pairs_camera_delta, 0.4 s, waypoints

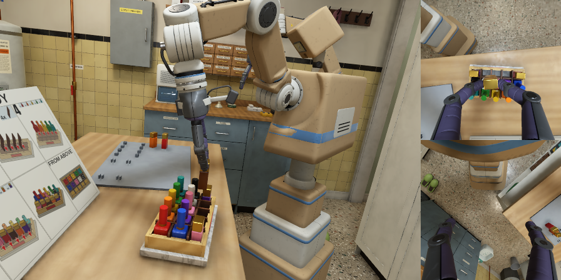R 181 -237 1203, -10 96 27, -68 13 -72, 126, tips 0 -74 146, 0 74 147. L -12 42 573, 15 95 28, -3 29 -96, 21, tips 0 19 146, 0 -19 146. Base. Camera 1223, 10 -96 -27

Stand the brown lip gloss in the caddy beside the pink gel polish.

R: position x=+0 y=+0 z=+0 | L: position x=+0 y=+45 z=-4 rotation rx=-1.5 ry=+4.7 rz=+1.3 grip=-15 thumb thumb_x=+0 thumb_y=-16 thumb_z=-6 index index_x=+0 index_y=+23 index_z=-9 | base forward=+0 left=+0 turn_left=+0.0
